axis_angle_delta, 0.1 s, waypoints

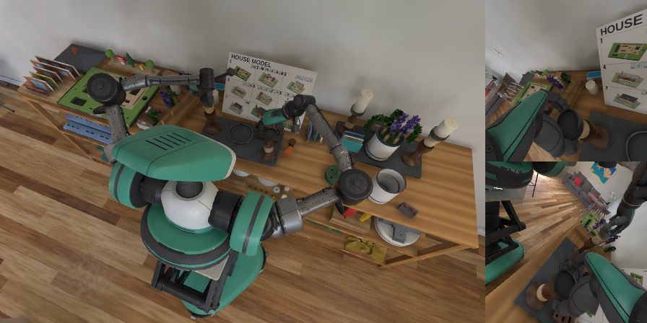R 472 -130 970, 0 0 -100, -18 98 0, 57, tips 15 10 125, 23 81 125, 7 82 126, -10 41 66, -21 39 59. L 520 176 1019, 1 0 -100, -63 -78 0, 59, tips 15 -8 124, 24 -82 125, 6 -82 125, -10 -40 66, -22 -39 59. Base. Camera -127 -265 1815, 45 20 -87, 37 -93 -2

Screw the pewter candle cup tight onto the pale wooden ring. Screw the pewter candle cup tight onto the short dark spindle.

right position: 0.0 0.0 0.0; rotation: -0.01 0.02 -1.00 1.4; gripper: 5.2; thumb: 0.0 0.2 0.0; index: 0.0 -0.4 0.0; middle: 0.0 -0.2 0.0; ring: 0.0 0.0 0.0; little: 0.1 -0.1 -0.1
left position: 0.0 0.0 0.0; rotation: -0.02 0.01 -1.00 1.8; gripper: 5.6; thumb: 0.0 0.0 0.0; index: 0.0 0.4 0.0; middle: 0.0 0.4 0.0; little: 0.0 0.0 0.0
base: 0.0 0.0 0.0
